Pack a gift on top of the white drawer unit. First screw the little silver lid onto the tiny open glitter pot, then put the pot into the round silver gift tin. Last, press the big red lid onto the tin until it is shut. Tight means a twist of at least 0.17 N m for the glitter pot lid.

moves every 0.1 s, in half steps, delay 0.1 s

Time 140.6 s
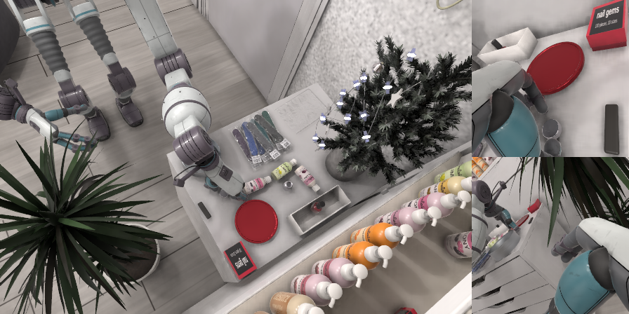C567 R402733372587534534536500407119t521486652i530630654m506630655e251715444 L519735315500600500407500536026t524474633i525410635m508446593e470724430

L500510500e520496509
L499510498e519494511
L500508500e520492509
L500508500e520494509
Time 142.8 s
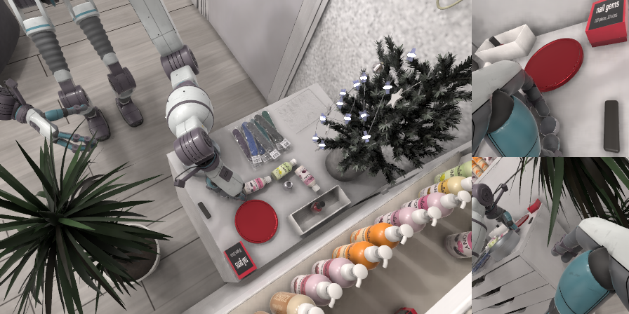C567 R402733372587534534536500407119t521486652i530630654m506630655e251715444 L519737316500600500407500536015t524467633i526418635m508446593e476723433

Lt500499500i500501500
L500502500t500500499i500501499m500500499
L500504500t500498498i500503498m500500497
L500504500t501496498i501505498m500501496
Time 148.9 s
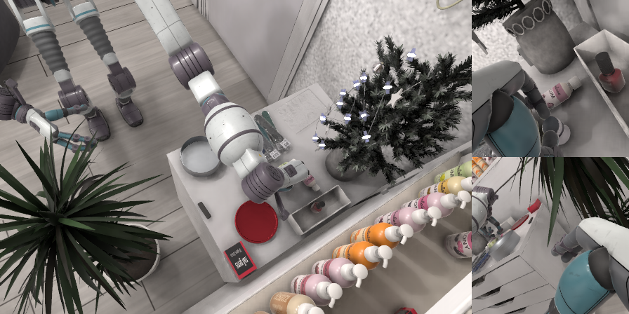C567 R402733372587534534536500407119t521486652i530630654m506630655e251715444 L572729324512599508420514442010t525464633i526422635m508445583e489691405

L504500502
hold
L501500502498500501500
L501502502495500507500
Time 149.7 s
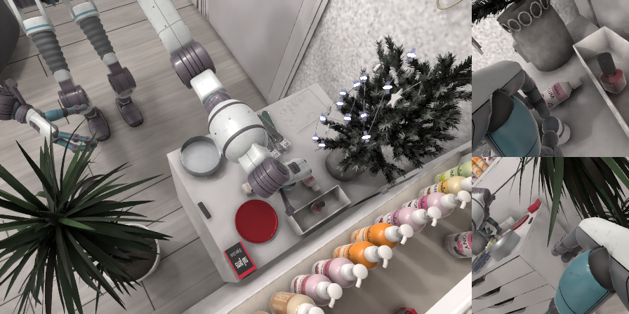C567 R402733372587534534536500407119t521486652i530630654m506630655e251715444 L573730325504600503419505441010t525464633i526422635m508445583e490691406

hold
Li500503499
Li501504498m500500499
Lt501496499i501505498m500500498
L502504499t501495498m500500497
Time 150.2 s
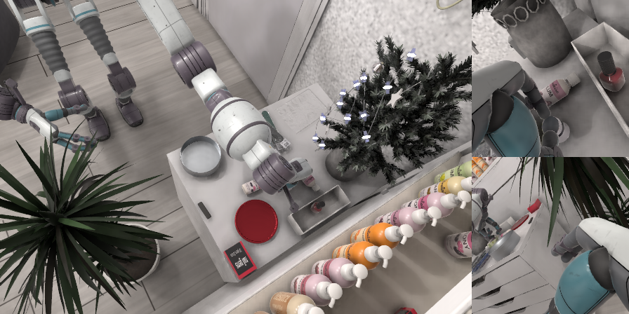C567 R402733372587534534536500407119t521486652i530630654m506630655e251715444 L573730325500600500419500441010t525464633i526422635m508445583e490691406

L502506499t501494498i501506498m500500497
L500508500
L500510500m500499498
L502502499
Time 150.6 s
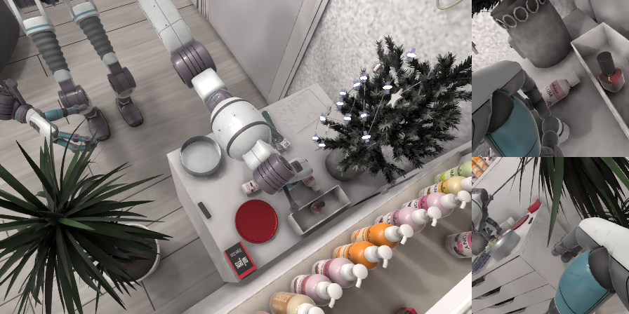C567 R402733372587534534536500407119t521486652i530630654m506630655e251715444 L573730324500600500419501441010t525464633i526422635m508445580e490691406

L500502500
L500502500
hold
hold
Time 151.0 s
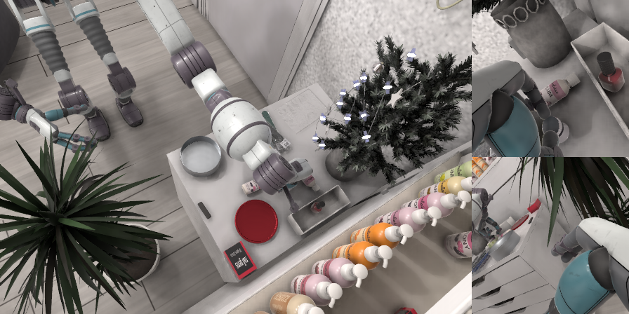C567 R402733372587534534536500407119t521486652i530630654m506630655e251715444 L573730324500600500419501441011t525464633i526422635m508444579e490691406

hold
Lt500496499i500504499
Lt500499500i500501500
Lt500501500i500499500
hold
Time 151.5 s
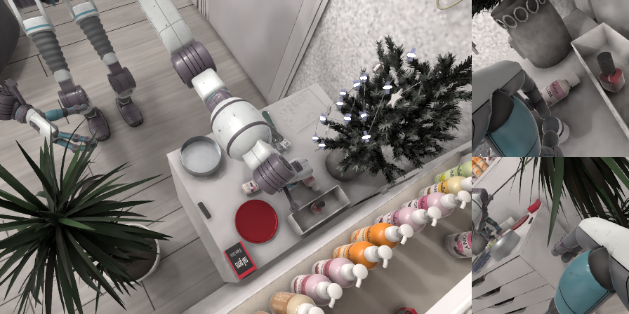C567 R402733372587534534536500407119t521486652i530630654m506630655e251715444 L573730324500600500419501441011t525464634i526422635m508444579e490690406

Lt500502500i500499500
Li500498500
Lt500504500i499497500
Lt500506500i499493500m500501505
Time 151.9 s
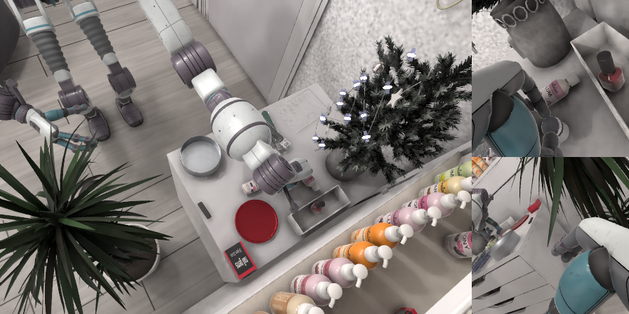C567 R402733372587534534536500407119t521486652i530630654m506630655e251715444 L573730324500600501419501441013t525466633i526420635m508444579e490691406

Li499493500m500500507
Lm500500507
Lm500500507
Lt499500500m500501506
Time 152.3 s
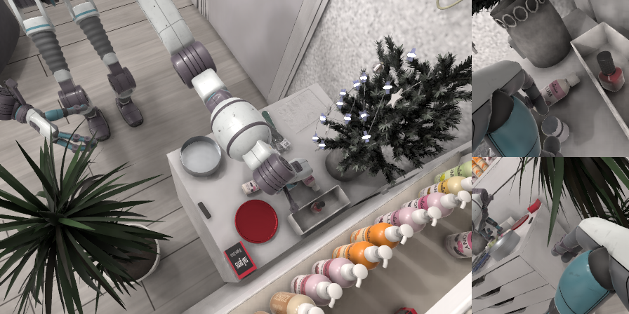C567 R402733372587534534536500407119t521486652i530630654m506630655e251715444 L573730324500600501419501441022t525471633i525413635m508444586e490691406

Lm500501505
Lm500501504
hold
hold
L504506502498500501500
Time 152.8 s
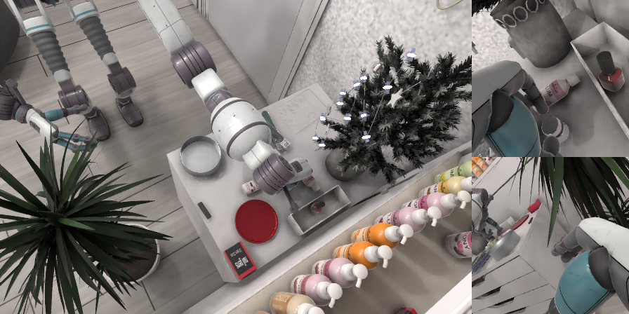C567 R402733372587534534536500407119t521486652i530630654m506630655e251715444 L573730324500600501419501441021t524471633i525413635m508446593e490691406

L505510503t500498500i500502500
L504508502498502501500t500495500i501505500
hold
L500500500500500500500i501505500
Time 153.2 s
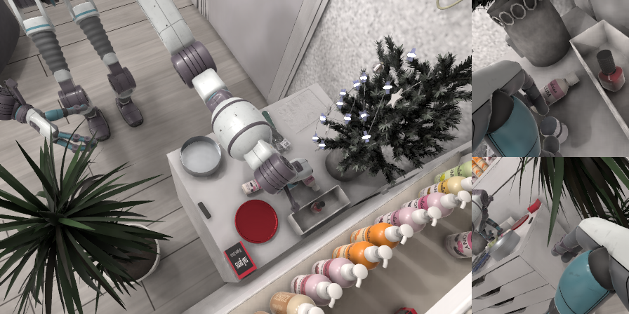C567 R402733372587534534536500407119t521486652i530630654m506630655e251715444 L573731325500600500419499442019t524469633i525415635m508446593e491691407

Lt500498500i500505500
Li500505500
Lt500502500i500501500
Lt500500499i500502499m500500499
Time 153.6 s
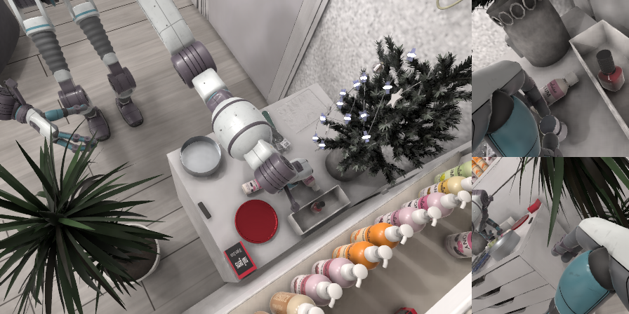C567 R402733372587534534536500407119t521486652i530630654m506630655e251715444 L573731325500600500419499442013t524466634i526420636m508446593e491691407

Lt501496498i501504498m500500496
Lt501494497i501505497
Lm500500496
Lt500494498i501507498m500500496
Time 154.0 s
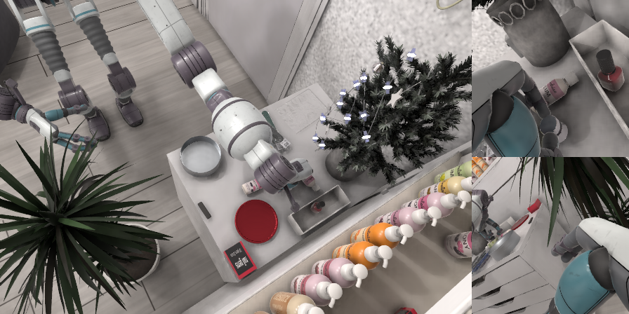C567 R402733372587534534536500407119t521486652i530630654m506630655e251715444 L573731325500600500419499442012t524466633i526421635m508446591e491691407

Lm500500496
Lt500495499m500500496
Lm500500496
L500502500t500493498i501508497m500500496
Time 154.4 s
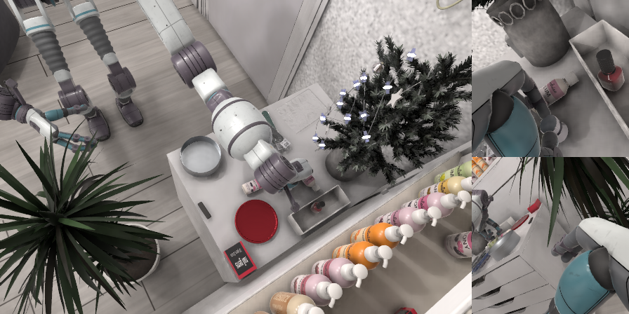C567 R402733372587534534536500407119t521486652i530630654m506630655e251715444 L573731325500600500419499442010t524465633i526422635m509446585e491691407

L500508500t501491497i502510496m500500496
L500516500500504500500
L501518502500520500500t501490497i502511496m500499498
L503516500500540500500m500499498
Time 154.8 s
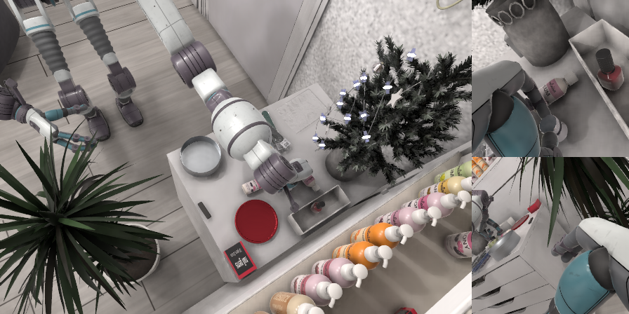C567 R402733372587534534536500407119t521486652i530630654m506630655e251715444 L573732325500600500418500442010t524464633i526422635m509446580e490691407

L504512502501560502500
L506510501500574503500
L503510500498580501500
L503512500498580501500
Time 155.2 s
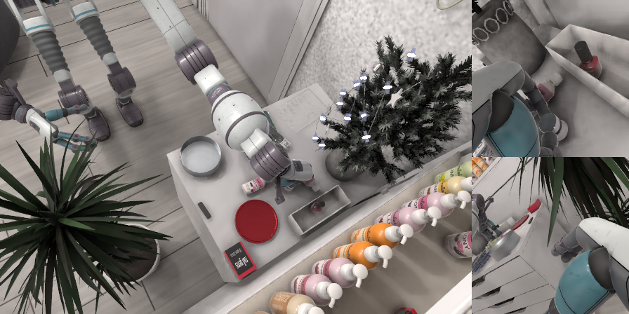C567 R402733372587534534536500407119t521486652i530630654m506630655e251715444 L574733325500600501403500478010t524464633i527423634m509445578e493700418

L503512500498580501500
L503512500498580501500
L502512499498580501500
L502512499500576503500
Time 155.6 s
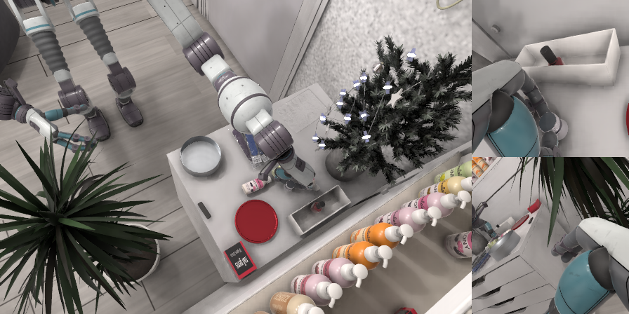C567 R402733372587534534536500407119t521486652i530630654m506630655e251715444 L574734325500600501406500534009t524464633i527423634m509445578e498706433

L502512499498566504500
L500512500497550502500
L500510500497528502500
L500508500
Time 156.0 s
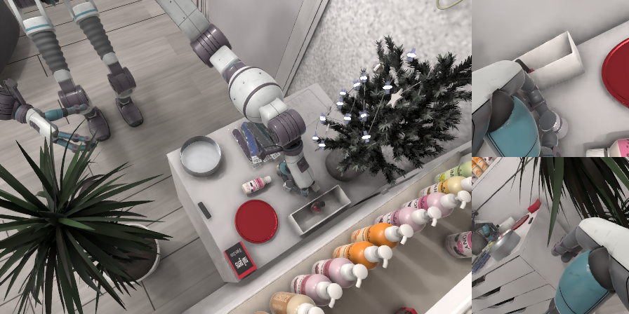C567 R402733372587534534536500407119t521486652i530630654m506630655e251715444 L575734324500600501429499570009t524464632i527424634m509445578e504705441

hold
hold
L500502500t501493498i501506498
Lt500495499i500504500
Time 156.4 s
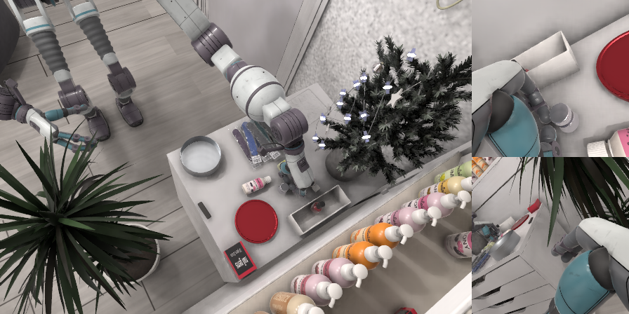C567 R402733372587534534536500407119t521486652i530630654m506630655e251715444 L575735324499600501435499576000t525457631i528431632m509445578e504705442

Lt499504503i499496504m500501515
Lt499502504i499499505
Lt499499503i499501503m500500512
Lt500496501
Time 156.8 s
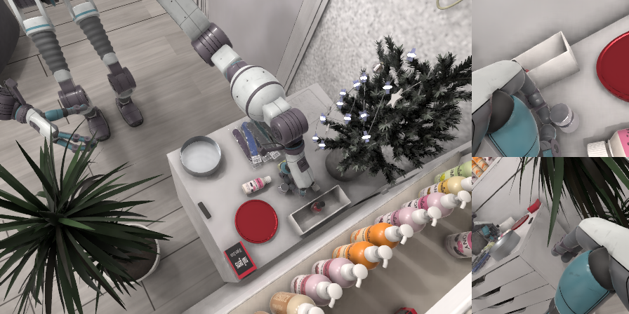C567 R402733372587534534536500407119t521486652i530630654m506630655e251715444 L575735324499600500435499576000t524456632i527431635m509446590e504705442

Lt500495500i500502500
Lt500495500i500501500
Lt501497498i501504498m500500499
Lt501494496i502508495m500500497
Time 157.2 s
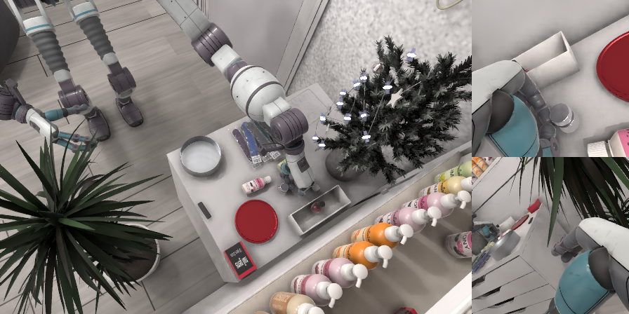C567 R402733372587534534536500407119t521486652i530630654m506630655e251715444 L575735324499600500435499576000t524451633i528434636m509446593e504705442

L500496500t501497497i501504497
L501488502500498500500t500508500i499491500m500500499
L501480502500496500500t500517501i497480500m500500502
L503472500499494498500t500521502i497477501
